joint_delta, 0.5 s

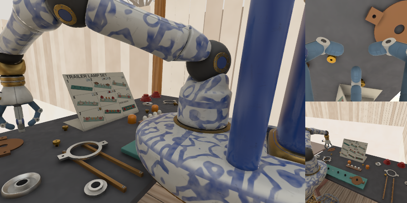R joints -53 67 -53 68 52 69 18, 583 266 85, 0 -1 -100, 96 -29 0, 42, tips 0 -29 132, 25 14 133, -25 15 133. Torso joints 584. Base. Camera -66 453 319, 53 -81 -23, -83 -55 3

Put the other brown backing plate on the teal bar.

R537561522345500535537501t500501500i500500500m500500500 B500500500
